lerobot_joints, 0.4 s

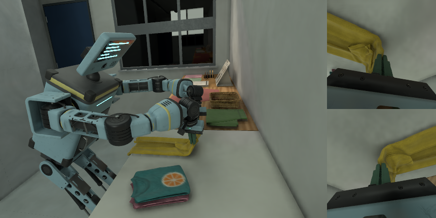R joints 115 17 -81 64 -88 80 -34, 642 -58 83, 4 30 -95, -98 18 1, 3. L joints 121 20 -91 63 -77 75 -39, 649 84 83, 3 -31 -95, 98 17 -2, 3. Torso joints 356. Base. Camera 724 -956 556, -22 92 -31, 97 21 -7
{"right_j1.pos": 115.2, "right_j2.pos": 16.9, "right_j3.pos": -80.6, "right_j4.pos": 63.7, "right_j5.pos": -87.7, "right_j6.pos": 80.4, "right_j7.pos": -34.0, "right_grip.pos": 3, "left_j1.pos": 120.7, "left_j2.pos": 19.8, "left_j3.pos": -91.4, "left_j4.pos": 62.7, "left_j5.pos": -77.0, "left_j6.pos": 75.0, "left_j7.pos": -38.7, "left_grip.pos": 3, "t1.pos": 356.3, "forward.pos": 0.0, "left.pos": 0.0, "turn_left.pos": 0.0}

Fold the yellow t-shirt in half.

{"right_j1.pos": 116.1, "right_j2.pos": 19.3, "right_j3.pos": -80.3, "right_j4.pos": 69.8, "right_j5.pos": -88.2, "right_j6.pos": 80.5, "right_j7.pos": -32.1, "right_grip.pos": 1, "left_j1.pos": 122.3, "left_j2.pos": 22.8, "left_j3.pos": -91.2, "left_j4.pos": 69.5, "left_j5.pos": -77.9, "left_j6.pos": 74.5, "left_j7.pos": -36.6, "left_grip.pos": 2, "t1.pos": 356.3, "forward.pos": -0.2, "left.pos": -0.1, "turn_left.pos": 0.0}
